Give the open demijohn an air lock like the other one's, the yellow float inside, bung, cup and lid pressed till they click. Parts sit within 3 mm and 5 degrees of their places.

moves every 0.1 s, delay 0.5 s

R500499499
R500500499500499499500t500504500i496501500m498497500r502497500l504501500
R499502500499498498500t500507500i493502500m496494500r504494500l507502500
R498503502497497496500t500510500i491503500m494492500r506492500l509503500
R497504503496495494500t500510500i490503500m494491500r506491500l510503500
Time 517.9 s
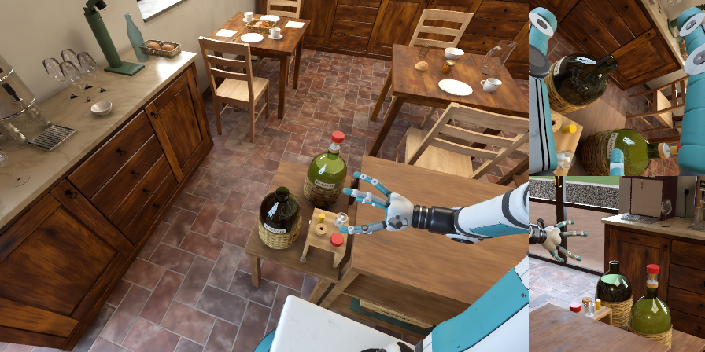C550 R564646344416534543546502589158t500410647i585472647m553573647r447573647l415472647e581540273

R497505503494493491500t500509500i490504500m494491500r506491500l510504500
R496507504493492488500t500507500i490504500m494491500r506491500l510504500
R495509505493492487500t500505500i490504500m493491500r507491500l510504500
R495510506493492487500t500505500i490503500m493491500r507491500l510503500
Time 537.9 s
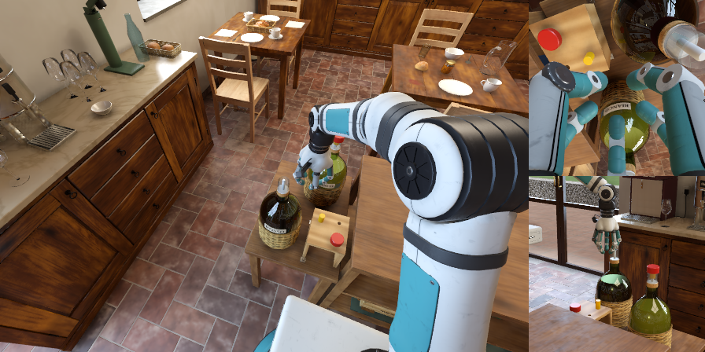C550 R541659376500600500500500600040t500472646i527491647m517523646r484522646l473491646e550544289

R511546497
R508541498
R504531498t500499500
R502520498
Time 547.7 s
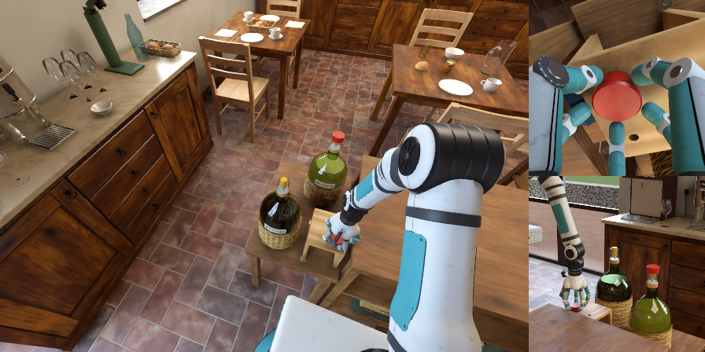C550 R571716351500600500500500600053t500466647i533490646m520528647r479529646l467489646e565561307

R499480500t500526485i466511478m479471478r520472480l533511479
R495467502t500525486i468511479
R490457504t500524487m480471479
R486452506
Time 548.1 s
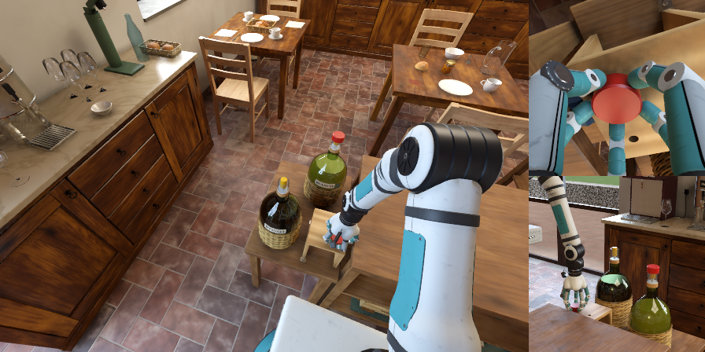C550 R571716351500600500500500600045t500470647i529490647m518525647r482525646l470490647e565561308

R483451508
R480451510
R478451511
R477453512
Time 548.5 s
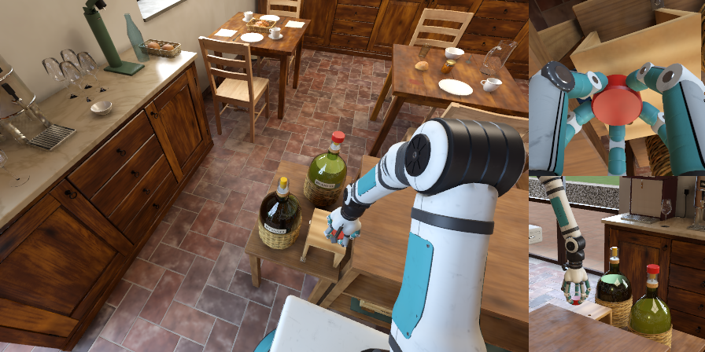C550 R569705352500600500500500600042t500472646i527491646m516525646r483524646l472491646e563556303

R475455513
R472456515
R470458515
R468461516i469511480m481470479
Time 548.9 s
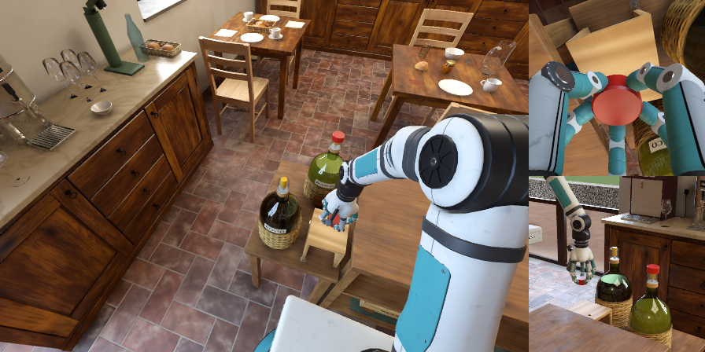C550 R561684356500600500500500600042t500472646i527491646m516525646r483524646l472491646e558545291

R465464518
R462471520
R459478521
R459488521
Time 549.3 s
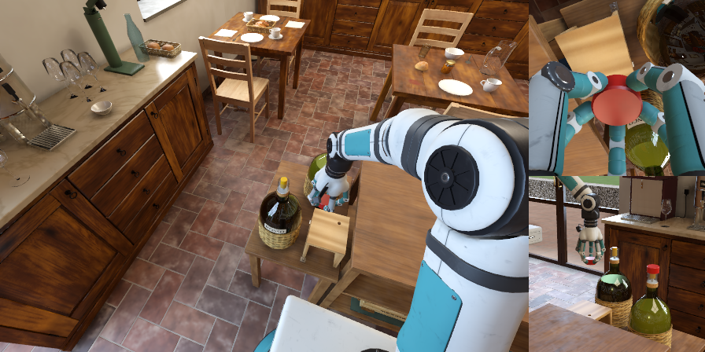C550 R547662363501600500500500600042t500472646i527491646m516525646r483524646l472491646e552539281

R462499519
R472506514
R484508508
R494505502
